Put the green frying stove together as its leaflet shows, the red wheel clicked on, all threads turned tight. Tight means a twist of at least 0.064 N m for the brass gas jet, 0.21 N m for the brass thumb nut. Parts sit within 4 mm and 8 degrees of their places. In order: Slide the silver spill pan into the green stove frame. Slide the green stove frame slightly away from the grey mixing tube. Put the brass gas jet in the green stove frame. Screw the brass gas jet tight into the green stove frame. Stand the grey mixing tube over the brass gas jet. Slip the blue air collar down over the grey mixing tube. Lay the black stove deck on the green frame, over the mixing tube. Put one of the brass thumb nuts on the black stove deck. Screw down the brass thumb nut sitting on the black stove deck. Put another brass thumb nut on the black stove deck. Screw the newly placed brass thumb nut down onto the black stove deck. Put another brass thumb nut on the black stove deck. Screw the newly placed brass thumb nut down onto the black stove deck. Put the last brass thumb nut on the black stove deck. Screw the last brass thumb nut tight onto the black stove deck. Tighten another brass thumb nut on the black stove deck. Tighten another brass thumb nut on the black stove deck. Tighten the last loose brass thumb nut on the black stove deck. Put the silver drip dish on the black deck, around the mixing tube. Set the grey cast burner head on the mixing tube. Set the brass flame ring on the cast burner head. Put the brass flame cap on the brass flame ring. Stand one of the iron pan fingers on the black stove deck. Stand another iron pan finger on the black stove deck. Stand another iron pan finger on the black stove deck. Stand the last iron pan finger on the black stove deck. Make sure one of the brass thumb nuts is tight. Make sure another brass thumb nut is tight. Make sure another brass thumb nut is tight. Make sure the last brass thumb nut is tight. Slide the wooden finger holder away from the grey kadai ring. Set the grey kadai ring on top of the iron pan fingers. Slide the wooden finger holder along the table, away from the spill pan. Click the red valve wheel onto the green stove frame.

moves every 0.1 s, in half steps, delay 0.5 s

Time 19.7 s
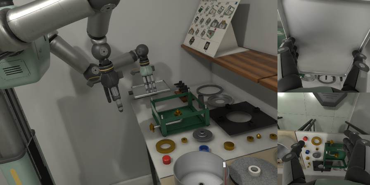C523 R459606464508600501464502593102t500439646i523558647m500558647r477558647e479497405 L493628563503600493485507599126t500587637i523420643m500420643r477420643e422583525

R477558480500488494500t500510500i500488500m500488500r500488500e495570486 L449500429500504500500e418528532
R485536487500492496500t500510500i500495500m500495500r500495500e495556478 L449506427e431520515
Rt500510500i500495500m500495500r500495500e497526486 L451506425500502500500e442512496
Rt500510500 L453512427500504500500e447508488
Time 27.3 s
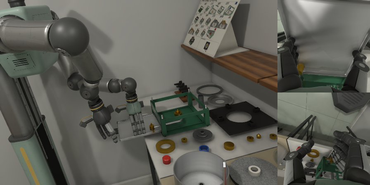C523 R449634454517598503448506585052t500464645i523534647m500534647r477534647e453517394 L475657503500600497482503598126t500587637i523420643m500420643r477420643e395596547

R491522607
R489524609
R489526603
R490530593e507534600
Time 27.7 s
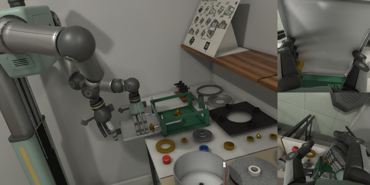C523 R448637465517599503448506585052t500464645i523534647m500534647r477534647e457526402 L477658503501600497482503598126t500587637i523420643m500420643r477420643e396595546

R492538567
R494542536
R495526514
hold
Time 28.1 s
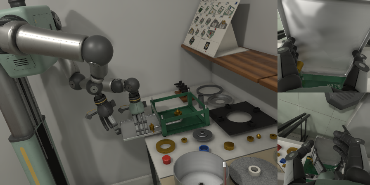C523 R446643488517599503448506585052t500464645i523534647m500534647r477534647e463536427 L477658504501600497482503598126t500587637i523420643m500420643r477420643e396595546

hold
hold
hold
Re491520483
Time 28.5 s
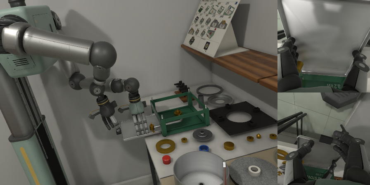C523 R445650498517599503448506585052t500464645i523534647m500534647r477534647e462542438 L477658504501600497482503598126t500587637i523420643m500420643r477420643e396595546

Re480542469
Re474552466
R498500500e470554468
Re466552472
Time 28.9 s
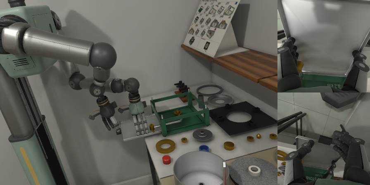C523 R445650498517599503448506585052t500464645i523534647m500534647r477534647e462542438 L477658504501600497482503598126t500587637i523420643m500420643r477420643e396595546

R498500500e466548476
R496506500e475534486
R496516498
R498526500500500498500
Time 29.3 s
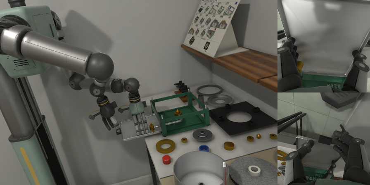C523 R445650498517599504448506585052t500464645i523534647m500534647r477534647e457553431 L477658504501600497482503598126t500587637i523420643m500420643r477420643e396596546

R498534500e498504506
R496522502e503498508
R498506502
hold
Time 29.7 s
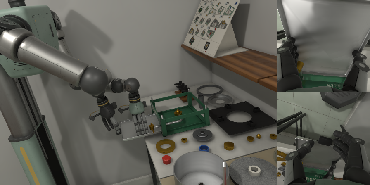C523 R445651498517599503448506585052t500464645i523534647m500534647r477534647e452560428 L477658504501600497482503598126t500587637i523420643m500420643r477420643e396595546

hold
Rt500501500i500498500m500498500r500498500
Rt500505500i500495500m500495500r500495500
Rt500508500i500492500m500492500r500492500
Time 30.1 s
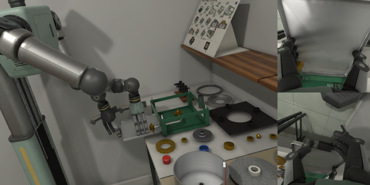C523 R445657498518598503448507585052t500464645i523534647m500534647r477534647e451561428 L477658504501600497482503598126t500587637i523420643m500420643r477420643e396595546

Rt500511500i500489500m500489500r500489500
Rt500512500i500489500m500489500r500499500
Rt500504499i500500499m500500499r500498499
Rt500508497i500499499m500499499r500495498
Rt500510495i500498498m500498498r500490497
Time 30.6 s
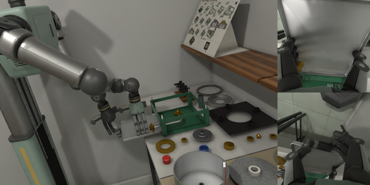C523 R445657498518598503448506585048t500466645i523532647m500532647r477532647e451561428 L477658504501600497482503598126t500587637i523420643m500420643r477420643e396595546

Rt500510496
Rt500515495i500491498m500491498r500484497
Rt500516494i500492498m500492498r500483496
Rt500519493i500492498m500492498r500481495
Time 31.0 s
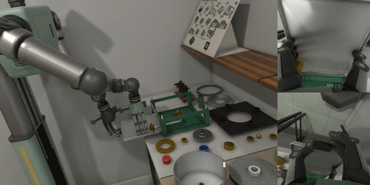C523 R445657498517598503448506585031t500475645i523523646m500523646r477530647e451561428 L477658504501600497482503598126t500587637i523420643m500420643r477420643e396595546

Rr500479495
Rt500520493i500496500m500494499r500478495 Lt500505497i500502501m500502501r500503501
Ri500497500m500495499 Lt500500501i500503502m500503502r500504502
Rt500519493r500477494 L498494500t500497504
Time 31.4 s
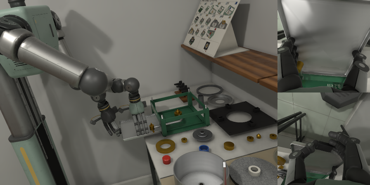C523 R445657498517598503448506585025t500477643i523520645m500520645r477529646e451561428 L477658504501600497482503598126t500587637i523420643m500420643r477420643e396595546

Rt500517494i500499500r500477495 L498472500t500492506m500502501
Rt500515494i500501500m500496499r500481496 L496448504t500497502i500503501m500503501r500502501
Rt500513495i500502501m500497499r500482496 L494438524500502500500t500492504i500501500m500501500r500500501
Rt500511496i500503501m500498500r500483496 L490442553502506500500r500499500
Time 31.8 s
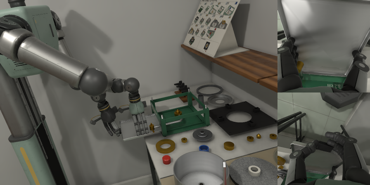C523 R445657498517598504448506585019t500479644i523512643m500516644r477530647e451561428 L477658504501600497483503598126t500587637i523421644m500421644r477421644e396595546

Rt500506498i500505502m500500501r500485497 L490454585
Rr500484496 L489468609
Rt500506498r500482496 L492476621502498502500t500499501
Rm500501500r500483496 L492480625504498502500r500501500
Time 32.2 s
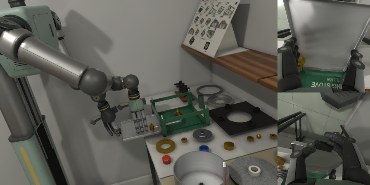C523 R445657498517598504448506585019t500479644i523511643m500516645r477530648e451561428 L477650504501600497483503598126t500583641i523424645m500424645r477424645e395596547

Ri500501500r500484496 L494482621
Rr500485497 L494480619502498500500
L495482601502496500500e495500522
L495486576e501500522
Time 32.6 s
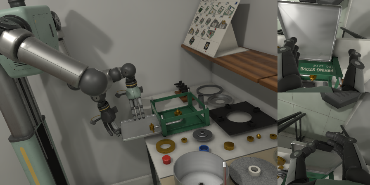C523 R445657498517598504448506585021t500478644i523515645m500517645r477530648e451561428 L475642521501600498485503599126t500579643i523424645m500424645r477423645e390597552

Rt500510497m500499500r500485496 L497492544e505500512
Ri500499500 Le504500506
L498498498502500500500
Rm500499499
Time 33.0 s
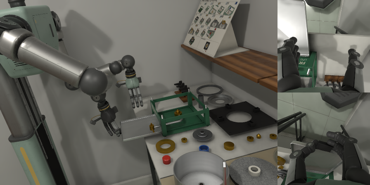C523 R445657498517598503448506585023t500477645i523516645m500517645r477528648e451561428 L474637551501600499483501599126t500579643i523424645m500423645r477424645e385598557

Rt500511497
R498498500498498500500
R498498500500496500500r500484496
R502498500
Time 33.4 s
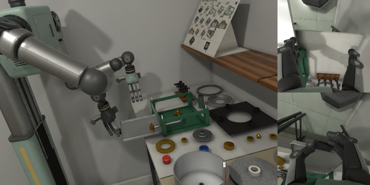C523 R445657498517598503448506585023t500477645i523516645m500517645r477528648e451561428 L473636559500600499482501598126t500579643i523424645m500423645r477424645e385598558

R506498500t500512496i500499500m500498500
R508498501
R510498503
R510498503
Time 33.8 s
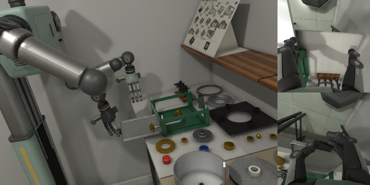C523 R445657498517598503447507585022t500477645i523516645m500517645r477528648e451561428 L473636559500600500482500598126t500579643i523424645m500423645r477424645e385598559

R498498498500500500500t500510497r500486497
hold
hold
R498498500i500501500r500483496
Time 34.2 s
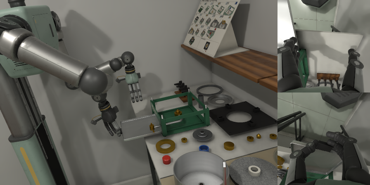C523 R446657498517598504446506584022t500477645i523515645m500517645r477528648e452560428 L473636559500600500482500598126t500579643i523424645m500423645r477424645e385598559

hold
hold
Rt500509497m500499499r500485496
R496496498498500498500
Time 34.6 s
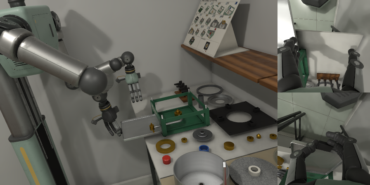C523 R446657499517599504446506584022t500478645i523515645m500517645r477529648e451560427 L473636559500600500482500598126t500579643i523424645m500423645r477424645e385598559

R490496499
R486498501r500483496
R490498501500500500500
R498498500
R504498502
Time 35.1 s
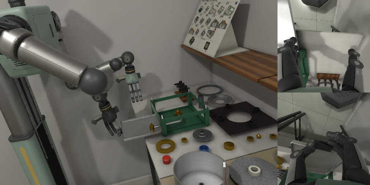C523 R446657499517598503447506584022t500477645i523516645m500517645r477529648e452560428 L473636559500600500482500598126t500579643i523424645m500423645r477424645e385598559

R508498501
R508498501
R508498499
R508498501
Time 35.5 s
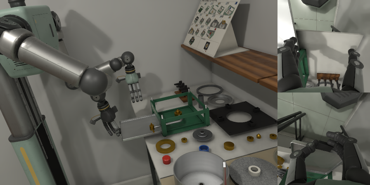C523 R445657499517598503447507584022t500477645i523516645m500517645r477528648e451561428 L473636559500600500482500598126t500579643i523424645m500423645r477424645e385598559

R508498501
R508498501
R508498499
R506498500
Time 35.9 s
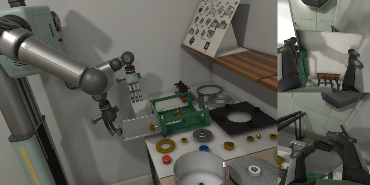C523 R447657499517598503447507584022t500477645i523516645m500517645r477528648e452560429 L473636559500600500482500598126t500579643i523424645m500423645r477424645e385598559

R502498500
hold
hold
R524498504
